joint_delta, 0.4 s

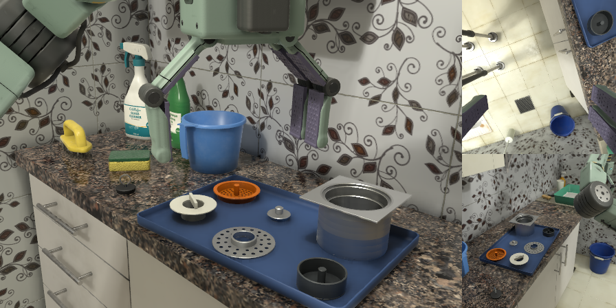R joints -39 116 52 105 -128 -115 23, 554 -134 1090, 1 1 -100, 96 -28 1, 120. Torso joints 568. Base. Camera 310 -421 1211, 60 73 -31, 78 -63 1

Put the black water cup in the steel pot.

R501498504498503500503500 B510500500
